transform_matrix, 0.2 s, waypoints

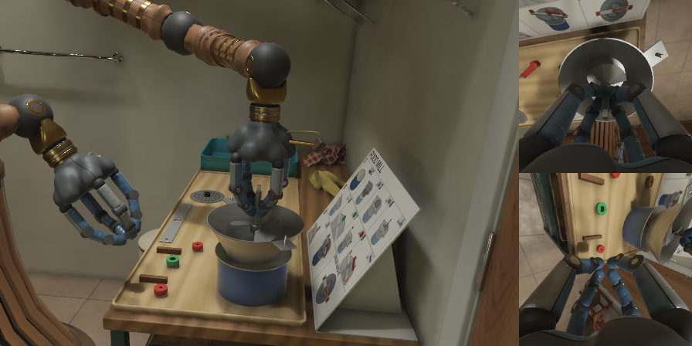R 545 -167 935, 61 10 -78, 68 -56 46, 16, tips 0 -17 178, 18 0 179, 0 18 179, -17 1 179. L 794 -82 993, -1 0 -100, 71 -70 -1, 8, tips 0 13 177, 14 0 178, 0 -14 178, -14 0 178. Base. Camera 958 -901 1337, -19 93 -31, 97 22 6
right matrix: 0.396 0.682 0.615 0.545 0.819 -0.565 0.099 -0.167 0.415 0.465 -0.782 0.935; gripper: 0.016; thumb: 0.000 -0.017 0.178; index: 0.018 0.000 0.179; middle: 0.000 0.018 0.179; ring: -0.017 0.001 0.179
left matrix: 0.701 0.713 -0.008 0.794 0.713 -0.701 0.000 -0.082 -0.006 -0.006 -1.000 0.993; gripper: 0.008; thumb: 0.000 0.013 0.177; index: 0.014 0.000 0.178; middle: 0.000 -0.014 0.178; ring: -0.014 0.000 0.178
base: 0.000 0.000 0.000

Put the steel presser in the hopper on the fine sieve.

right matrix: 0.396 0.682 0.615 0.545 0.819 -0.565 0.100 -0.167 0.415 0.464 -0.782 0.935; ring: -0.018 0.000 0.180
left matrix: 0.702 0.713 -0.003 0.793 0.713 -0.702 -0.001 -0.082 -0.003 -0.001 -1.000 0.974; gripper: 0.000; thumb: 0.000 0.006 0.173; index: 0.001 0.000 0.170; middle: 0.000 -0.001 0.171; ring: -0.001 0.000 0.170
